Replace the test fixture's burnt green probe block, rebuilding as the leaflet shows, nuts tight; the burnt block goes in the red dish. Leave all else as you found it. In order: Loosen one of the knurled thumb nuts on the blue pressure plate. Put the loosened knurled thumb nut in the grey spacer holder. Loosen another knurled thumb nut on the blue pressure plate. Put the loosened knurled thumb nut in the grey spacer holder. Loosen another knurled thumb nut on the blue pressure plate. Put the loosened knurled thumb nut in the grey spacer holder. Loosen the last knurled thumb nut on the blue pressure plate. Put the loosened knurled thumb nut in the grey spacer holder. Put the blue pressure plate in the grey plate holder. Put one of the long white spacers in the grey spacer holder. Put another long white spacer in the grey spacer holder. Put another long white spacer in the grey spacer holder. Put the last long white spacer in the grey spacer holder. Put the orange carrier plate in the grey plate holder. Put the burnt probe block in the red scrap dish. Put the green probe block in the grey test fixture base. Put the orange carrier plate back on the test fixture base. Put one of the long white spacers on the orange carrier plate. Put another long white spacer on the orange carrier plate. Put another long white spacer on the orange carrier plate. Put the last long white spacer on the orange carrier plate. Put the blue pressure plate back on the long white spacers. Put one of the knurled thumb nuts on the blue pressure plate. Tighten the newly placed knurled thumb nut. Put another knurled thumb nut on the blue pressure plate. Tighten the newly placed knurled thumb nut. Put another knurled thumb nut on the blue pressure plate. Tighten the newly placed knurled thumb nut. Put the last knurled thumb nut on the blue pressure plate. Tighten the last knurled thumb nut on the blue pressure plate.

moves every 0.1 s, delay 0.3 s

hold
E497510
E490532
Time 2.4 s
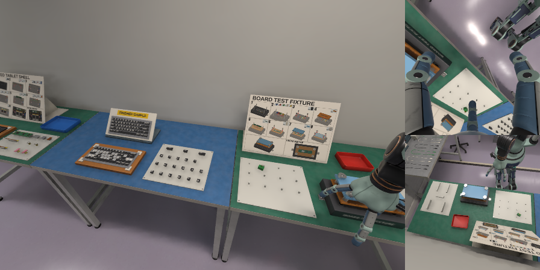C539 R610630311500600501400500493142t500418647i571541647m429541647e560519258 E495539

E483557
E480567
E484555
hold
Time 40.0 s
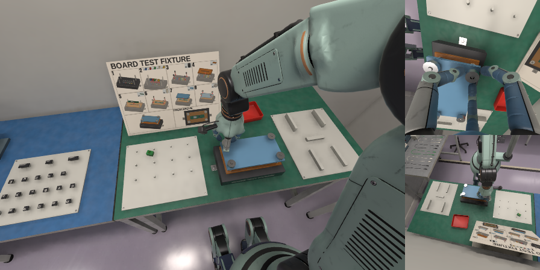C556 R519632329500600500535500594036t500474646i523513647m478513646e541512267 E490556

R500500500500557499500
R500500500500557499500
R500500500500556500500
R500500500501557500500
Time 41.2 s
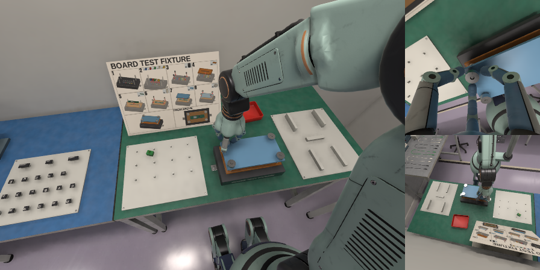C556 R519632329500600500569500428036t500474646i523513647m478513646e541512267 E490556

R500501500
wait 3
Rt500504500i495497499m504498500
hold
Rt500504500i495497500
Rt500504500i496498500m504498500
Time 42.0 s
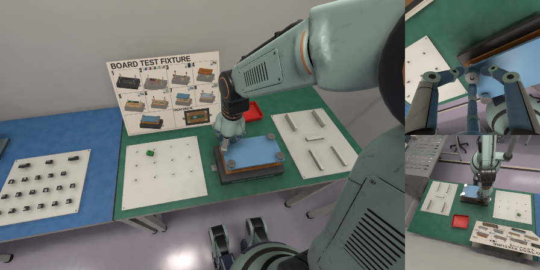C556 R519632329500600500569500428035t500474646i523513647m478513646e541512268 E490556

Rt500504500i496498500
Rt500501500i499500500m501500500
Rt500507497i490494495m510494495
Rt500515492i480489488m519489488
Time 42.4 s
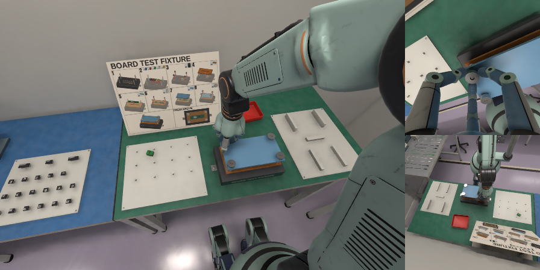C556 R519632329500600500569500428025t500479646i517510647m482511647e541512268 E490556

Rt500520489i474485482m526485483
Rt500513493i482490489m518489490
R499499500500487500500t500512494i484490490m516489491
R500499500500463500500
R500499500500447500500t500513494i483488490m517489490
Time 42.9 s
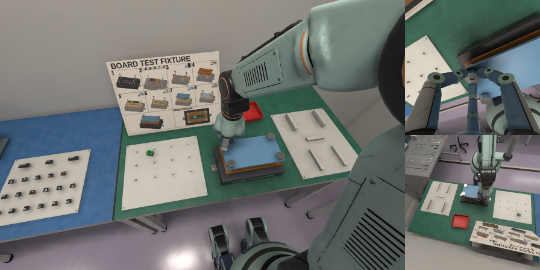C556 R519633329500600500569500428020t500482645i515509646m484510645e541512268 E490556

R499499500500441500500t500516492i481487487m520488488
R499499500500441501500t500518491i479486486m523487486
R500499499500441501500t500519490i477485484m524486485
R500499499500440500500
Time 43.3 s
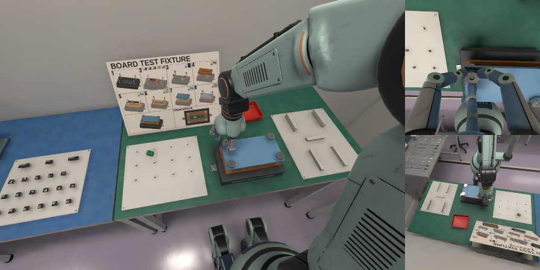C556 R519632329500600500599500490021t500481645i515509646m483509645e541512268 E490556

R500499500500441500500
R500499500499440501500
R500499499499441501500
R500499499500441500500
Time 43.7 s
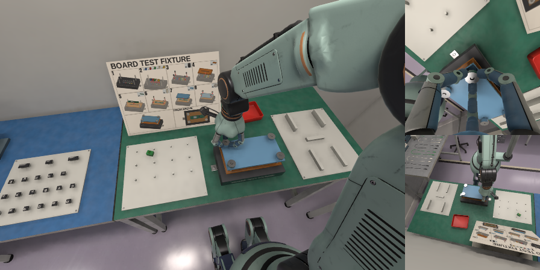C556 R519632329500600500570500571020t500482645i515509645m484509645e541512267 E490556

R501499499500440500500i478484484m523486485
R501499500500441500500
R501499500500441500500
R501499500499441501500
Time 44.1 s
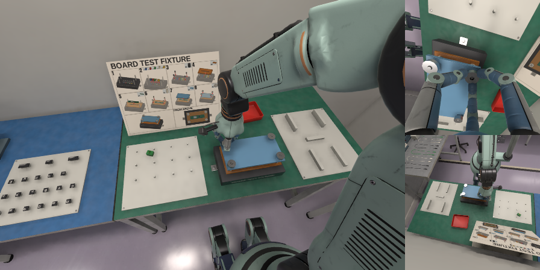C556 R519632329500600500499500600020t500482645i515509645m484509645e541512267 E490556

R501499500499440500500
R501499500500441500500
R501499500500441501500
R501499500500441501500
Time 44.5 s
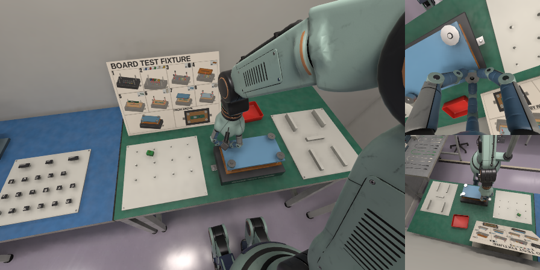C556 R519632329500600500415500553020t500482645i515509646m485510645e541512268 E490556

R501499501500441500500
R500499501500440500500
R500498500500441500500
R501498500500440500500m521485485
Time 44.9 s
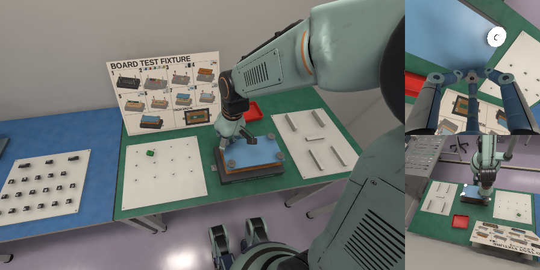C556 R519632329500600500406500466020t500482645i515509645m485510645e541512267 E490556

R500498500500442500500
R500498501500455501500
R500499501500477501500
R500500500500494500500
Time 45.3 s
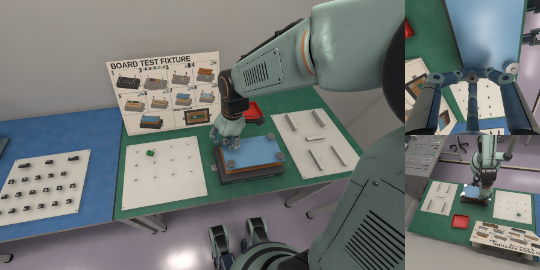C556 R519631329500600500457500410020t500481645i515509645m484510645e541512267 E490556

R500500500
Rt500517491i481486487m518487488
R500497500t500513494i485488491m514489492
R500492500
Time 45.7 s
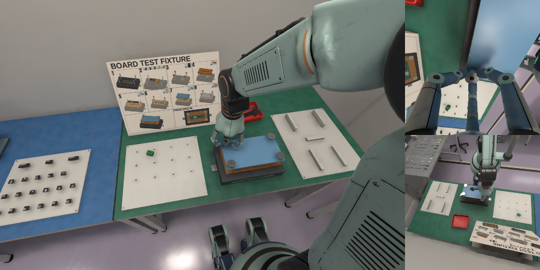C556 R519631329500600500487500401020t500481645i515509645m484509645e541512267 E490556

R494487498500506500500
R483485492500517500500i485489491
R469487485500529500500
R456493479500539500500t500515493i484488490m516489491
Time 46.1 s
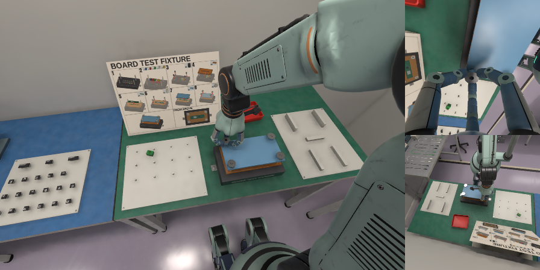C556 R518629329500600500486500401021t500480646i515508646m484509645e542512266 E490556

R448498476500545500500t500517491i482487488m518488489
R446500474500546500500t500519490i479486486m520486487
R446500474500546500500t500520489i478485485m522486486
R445501473500546500500
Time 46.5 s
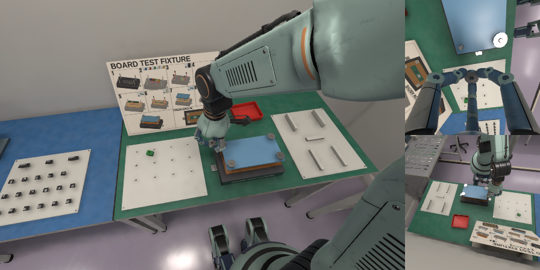C556 R500624320500600500434501424021t500481646i515508645m484509645e540511262 E490556

R445501473500545501500i479485485
R445502474499546501500
R445505474499546501500
R446510474500545501500
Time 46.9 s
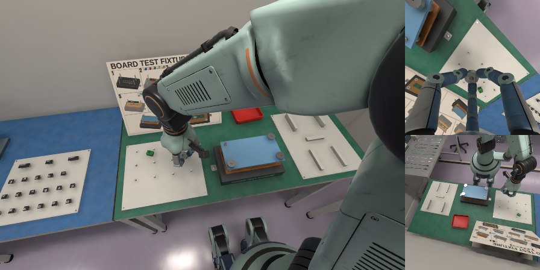C556 R479624310501600501403502475020t500481646i515508645m484509645e534512264 E490556

R449518475500546501500
R452527477500546501500
R459538481500546501500
R468547485500546501500m521485486
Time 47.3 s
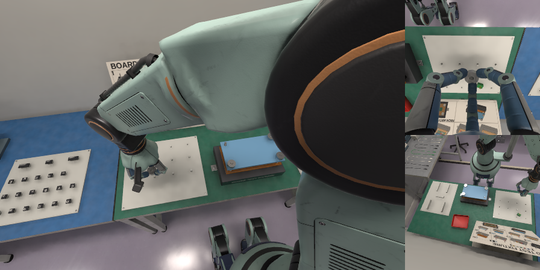C556 R453629298501600500414501550020t500481646i515508645m484509645e518518267 E490556

R480547490500542501500
R490541495500535501500
R497529499500523501500
R500519500
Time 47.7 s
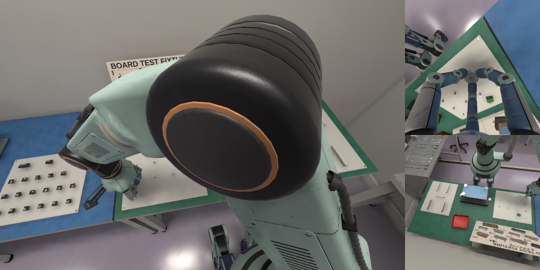C556 R439647291501600500464501593020t500481646i515508645m484509645e501528270 E490556

R500510500501502501500t500518491i482486488m518487488
R500506500t500514493i487488492m513489492
R500504500500500500500
hold
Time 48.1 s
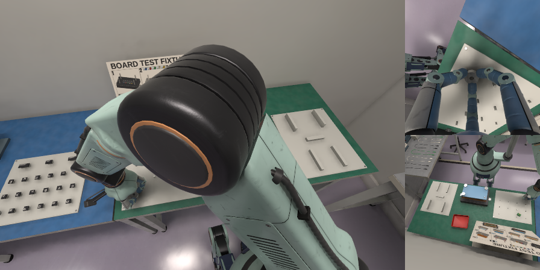C556 R438656291500600500484500599020t500481646i515508645m484509645e496532272 E490556

Rt500515493
Rt500517491i484488489m516488490
Rt500515493i486489491m513490492
Rt500508496i493494496m507495496
R500501500500499500500t500500501i500500501m501500500
R500501500500498500500t500498500i502501500m498501500
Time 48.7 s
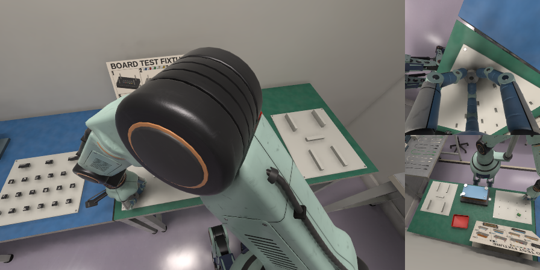C556 R438657291500600500484500599021t500480646i515507645m484508645e496533272 E490556

R500500500500497500500t500496500i504502500m497502500
R500500500500497500500t500493500i508505500m493504500
R500499500500498500500t500492500i509506500m493505500
R500494500500498500500t500496501i506504501m495504501
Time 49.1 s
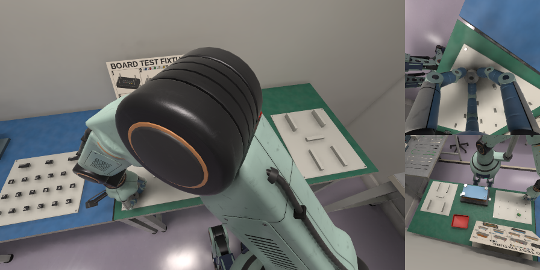C556 R438657291500600500482500598025t500478646i517509646m482509646e496533272 E490556

R500488500t500499500
R502479500500506500500
R504468501500518500500i500501500
R512458503500530500500
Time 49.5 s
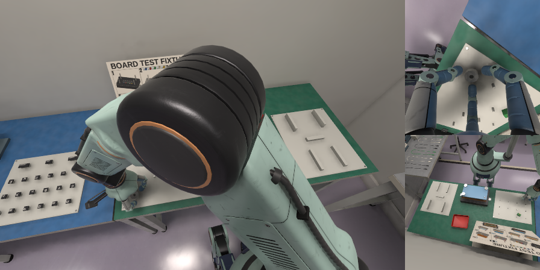C556 R438654291500600500478500598042t500471647i525514647m475514646e497531272 E490556

R525452506500540500500
R540456509500545499500
R552465512500547499500
R558477514500547499500
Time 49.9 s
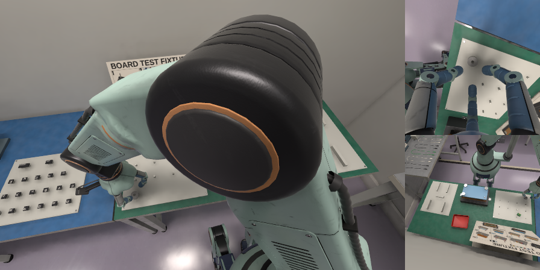C556 R444637292499600500520500598042t500471646i525515647m475514646e509522268 E490556

R562487514500547499500
R563494514500546499500
R564498514500547499500
R563500514500546498500
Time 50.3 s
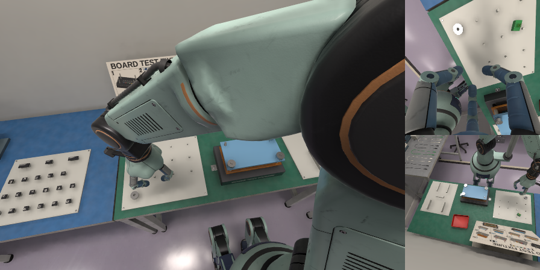C556 R468626297499600500579501561042t500471646i525515647m475514646e529513263 E490556

R563500514500546498500
R563500515500546499500
R564501514500546499500
R557505512500543498500
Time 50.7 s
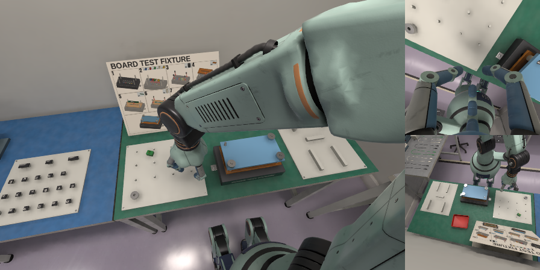C556 R496625303499600500600501495042t500471646i525515647m475514646e544508255 E490556

R542510509500535498500
R525514506500523498500
R511514503501510498500
R503512501
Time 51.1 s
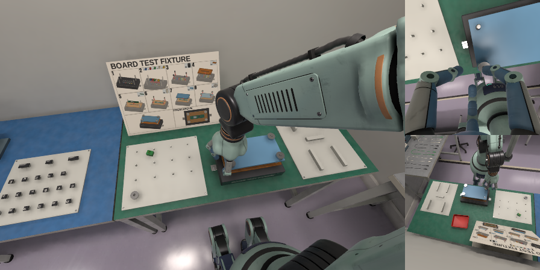C556 R517627308499600499581501442042t500471646i525515647m475514646e547507250 E490556

R500510500
R500507500
R500503501500500500500
hold
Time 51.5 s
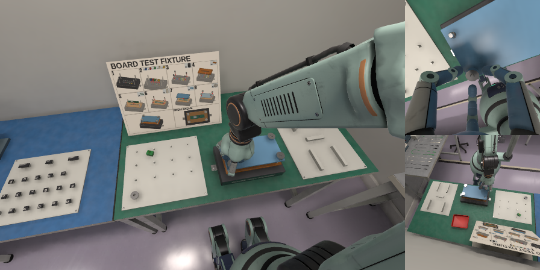C556 R522633309500600500572500431042t500471646i525515647m475514646e546508253 E490556

R500500500
hold
Rt500511500i490494500m510494500
hold
Rt500502499i497498499m503498499
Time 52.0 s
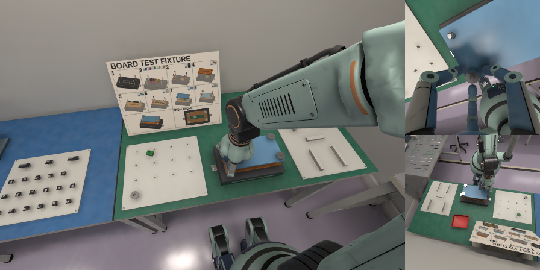C556 R522633309500600500572500431042t500471646i525515647m475514646e546508254 E490556

Rt500508497i489493495m511494495
Rt500516492i481489488m519489488
Rt500521490i474485484m525485484
R500500500500487500500
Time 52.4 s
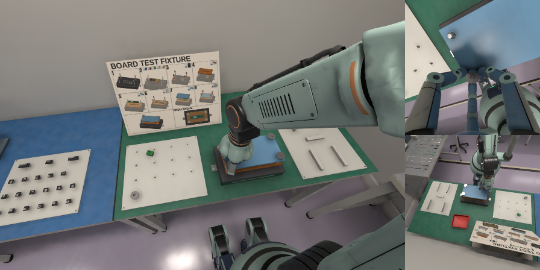C556 R522633309500600500572500431026t500478646i518511646m482510646e546508254 E490556

R500499500500463500500i476487485
R500499499500447500500m525487484
R500499499499442500500
R500499499499440500500i477488485
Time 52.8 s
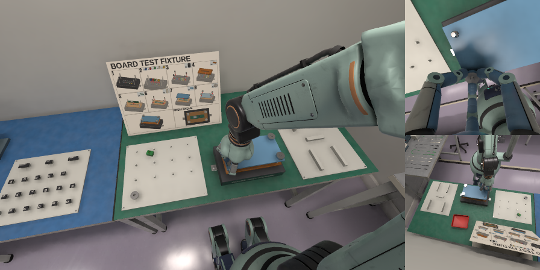C556 R522634309500600500582500443020t500482645i515508645m484509645e546508254 E490556

R500500500500440501500
R500499499500440501500
R500499499500442500500
R500500500499440500500
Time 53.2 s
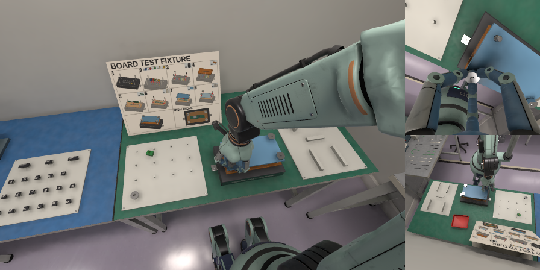C556 R522634309500600500593500538020t500482645i516508645m484509645e546508254 E490556

R501499500499440500500
R501499500500441501500
R501500500500440501500
R501499500500440500500
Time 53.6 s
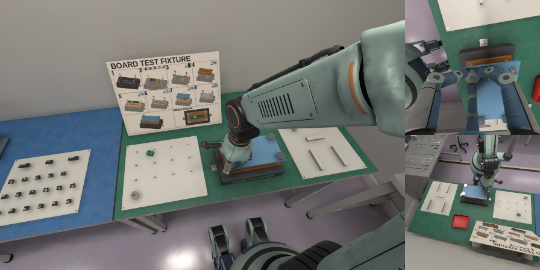C556 R522633309500600500540500592020t500482645i516508645m484509645e546508254 E490556

R500499500500441500500
R500500500500441500500i476489485
R501500500500441500500
R500499501499441500500
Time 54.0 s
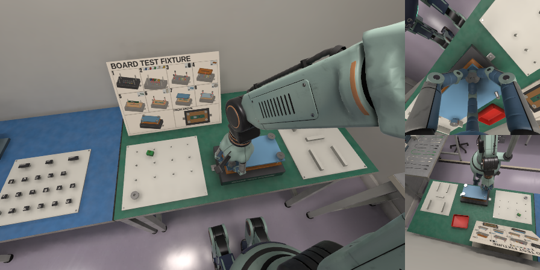C556 R522633309500600500452500588020t500482645i516508645m484509645e546508254 E490556

R500499501499441500500
R500500501500440501500
R500499500500441501500
R500499501500441500500
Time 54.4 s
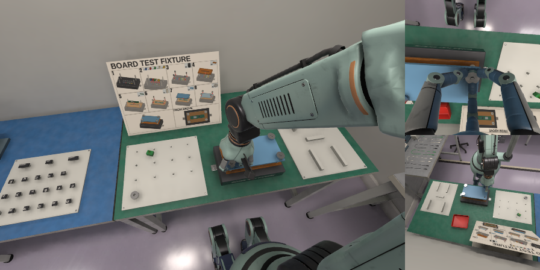C556 R522633309500600499402500518020t500482645i516509645m484509645e546508254 E490556

R500500501500440500500
R500499500500441501500
R500499500500442501500
R500500500500455500500
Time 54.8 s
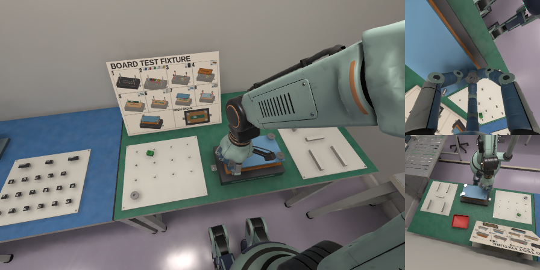C556 R522633309500600500433500426020t500482645i516509645m484509645e546508254 E490556

R499500500500477500500
hold
hold
hold
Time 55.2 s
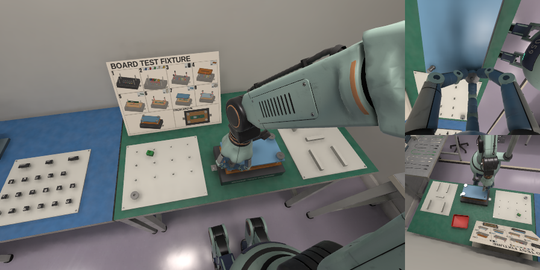C556 R522633309500600500490500401020t500482645i516509645m484509645e546508254 E490556

R500500500500501500500t500510496i487494494m513492494
R500500500500504500500t500501500i499500500m501500500
R500500500500512500500t500498500i502501500m498501500
R500500500500523500500t500496500i503502500m497502500
R500500500500538499500
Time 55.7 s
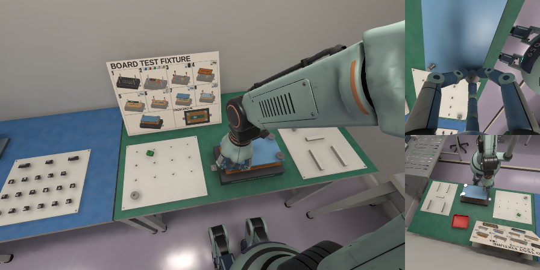C556 R522633309500600500488500401022t500481646i516509646m484510646e546508254 E490556

R500500500500551499500
R499500500500555500500
R500500500500557500500t500499500i501501500m499500500
R500500500500558499500t500498500i502501500m498501500
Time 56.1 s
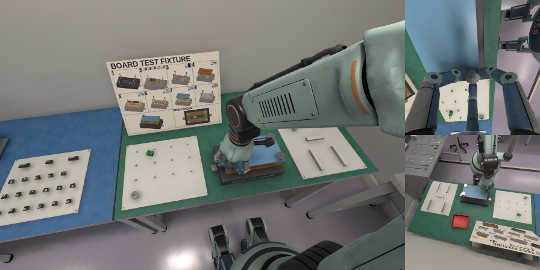C556 R522633309500600500448500415028t500478646i519511646m481512646e546508254 E490556

R500500500500558499500t500498501i503502501
R500500500500557500500t500498501m498501501
R500500500500556500500
R500500500500556500500t500499500
